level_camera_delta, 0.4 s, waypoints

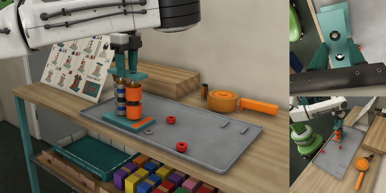R -58 250 858, -1 100 0, 64 0 77, 44. Camera 432, 0 37 93, 100 0 0

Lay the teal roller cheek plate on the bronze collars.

R500520499500500499515
